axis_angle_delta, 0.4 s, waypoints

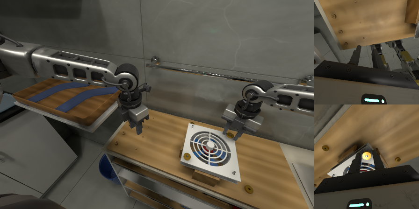R 510 -148 919, 0 0 -100, -38 -92 0, 32. L 369 208 969, 0 0 -100, -43 -90 0, 32. Base. Camera 120 30 1326, 73 27 -63, 35 -94 0

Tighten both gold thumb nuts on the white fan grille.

right position: 0.0 0.1 0.1; rotation: 0.00 0.00 1.00 33.3; gripper: 1.9
left position: 0.0 0.0 0.0
